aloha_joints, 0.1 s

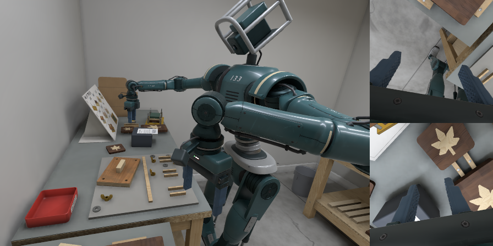R joints 63 64 -64 78 -102 88 39, 486 -462 106, 1 -1 -100, -46 -89 0, 42. L joints 66 84 -60 119 -89 97 56, 354 384 197, -2 0 -100, 36 -93 -1, 92. Torso joints 471. Base. Camera 515 732 498, -28 -91 -32, -96 27 7
[1.146, 1.461, -1.056, 2.070, -1.556, 1.691, 0.970, 0.84, 1.092, 1.124, -1.113, 1.368, -1.778, 1.544, 0.676, 0.38, 0.471, 0.000, 0.000, 0.000]

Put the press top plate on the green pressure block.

[1.145, 1.461, -1.056, 2.069, -1.555, 1.692, 0.969, 0.84, 1.128, 0.996, -1.136, 1.375, -1.819, 1.573, 0.550, 0.38, 0.471, 0.000, 0.000, 0.000]
